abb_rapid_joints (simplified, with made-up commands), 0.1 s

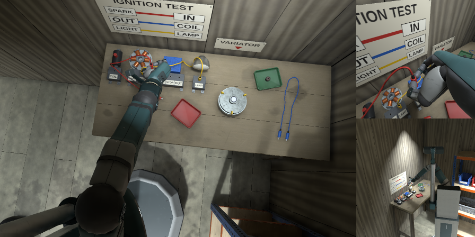R joints -63 30 105 -3 62, 322 599 243, -29 60 -74, 94 30 -12, 2, tips 17 33 108, 19 56 107, 6 45 63. Torso joints 684. Base. Camera 330 216 1222, 4 17 -98, 97 -25 -1
MoveAbsJ [-63.1,29.6,104.8,-2.6,62.0], v10, fine, tool0;
g_MoveTo 2.5;
Set_thumb [17.4,33.1,107.6];
Set_index [19.0,56.1,107.0];
Set_middle [6.2,44.9,62.6];
Set_torso [683.6];
Set_base [0.0,0.0,0.0];

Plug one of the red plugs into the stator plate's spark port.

MoveAbsJ [-64.6,20.1,106.8,8.2,60.1], v500, fine, tool0;
g_MoveTo 0.0;
Set_thumb [20.4,59.1,89.6];
Set_index [24.0,34.1,89.0];
Set_middle [6.2,44.9,62.7];
